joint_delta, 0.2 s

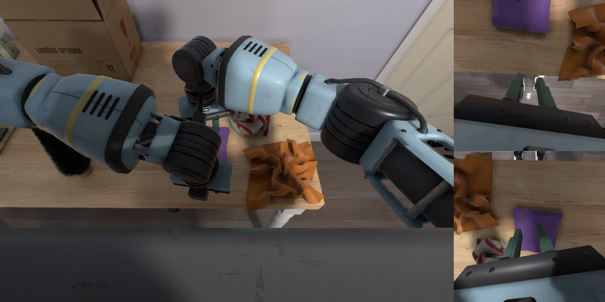R joints 95 -4 -82 60 77 -96 -132, 504 49 859, -15 -5 -99, -25 97 -1, 31. L joints 111 20 -109 123 67 -75 97, 362 44 858, 16 -3 -99, -17 -99 0, 31. Torso joints 440. Base. Head 0 58. Camera 164 2 1337, 53 0 -85, 0 -100 0

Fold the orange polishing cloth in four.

R499505501506500500501500 L500496501497502498501500 B500486500
